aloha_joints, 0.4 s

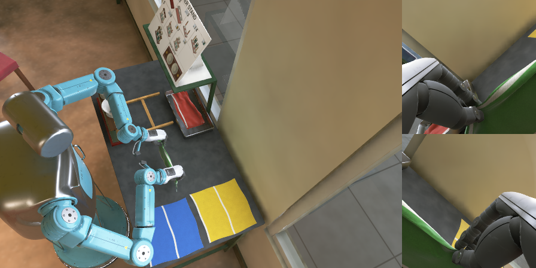R joints 50 34 -62 119 9 -86 66, 512 -123 160, 26 0 -97, 97 0 26, 0, tips 14 28 124, 20 41 122, 5 40 122. L joints 79 28 -96 116 19 -86 94, 502 63 159, 26 0 -97, -97 0 -26, 0, tips 16 -38 125, 22 -50 126, 4 -46 125. Torso joints 357. Base. Camera 271 -611 1500, 27 43 -86, 92 -38 10
[1.378, 0.481, -1.672, 2.016, 0.330, -1.506, 1.643, 0.00, 0.016, -0.038, 0.125, 0.022, -0.050, 0.126, 0.004, -0.046, 0.125, 0.873, 0.588, -1.074, 2.075, 0.151, -1.493, 1.146, 0.00, 0.014, 0.028, 0.124, 0.020, 0.041, 0.122, 0.005, 0.040, 0.122, 0.357, 0.000, 0.000, 0.000]

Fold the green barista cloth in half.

[1.378, 0.482, -1.671, 2.017, 0.330, -1.506, 1.643, 0.00, 0.019, -0.071, 0.111, 0.019, -0.030, 0.116, 0.005, -0.036, 0.120, 0.873, 0.588, -1.074, 2.075, 0.151, -1.494, 1.146, 0.00, 0.018, 0.053, 0.115, 0.018, 0.028, 0.115, 0.005, 0.037, 0.120, 0.357, 0.000, 0.000, 0.000]
